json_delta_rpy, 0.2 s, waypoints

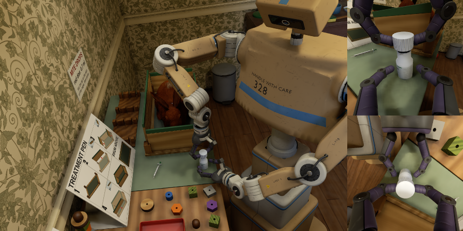R 292 -196 81, 0 0 -100, 100 -8 0, 29, tips 0 -22 130, 0 23 130. L 293 -184 30, -7 -96 -26, -100 7 0, 48, tips 0 33 146, 0 -32 147. Base. Camera 845 469 984, -43 -67 -61, -78 62 -12

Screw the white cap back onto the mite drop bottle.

{"right": {"position": {"x": 0.6, "y": 0.5, "z": -5.6}, "grip": 0.11, "thumb": {"thumb_x": 0.0, "thumb_y": 25.7, "thumb_z": -17.2}, "index": {"index_x": 0.0, "index_y": -37.8, "index_z": -28.7}}, "left": {"position": {"x": 0.1, "y": 0.1, "z": 0.0}, "grip": 0.39, "thumb": {"thumb_x": 0.0, "thumb_y": 0.3, "thumb_z": 0.2}, "index": {"index_x": 0.0, "index_y": 0.0, "index_z": 0.5}}}
